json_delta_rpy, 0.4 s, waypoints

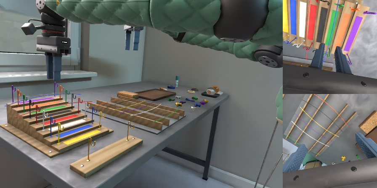R 646 -477 277, 0 0 -100, 0 -100 0, 110. L 942 -325 162, 0 0 -100, 59 -81 0, 24. Camera 894 343 254, -35 -91 -20, -94 34 8

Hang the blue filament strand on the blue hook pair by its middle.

{"right": {"position": {"x": 0.0, "y": -0.3, "z": -0.3}, "rotation": {"roll": 0.1, "pitch": 0.0, "yaw": 0.1}}, "left": {"position": {"x": 10.7, "y": 9.6, "z": -25.0}, "rotation": {"roll": -3.0, "pitch": -2.4, "yaw": 0.1}, "grip": 0.10}}
